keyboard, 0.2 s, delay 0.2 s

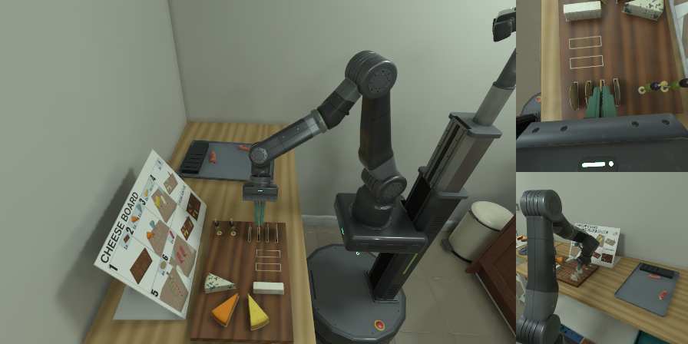R 19 697 600, -2 86 -52, -100 0 3, 3. Base. Camera 782, 1 63 77, 100 -2 0

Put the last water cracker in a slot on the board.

> f4 s1 z3
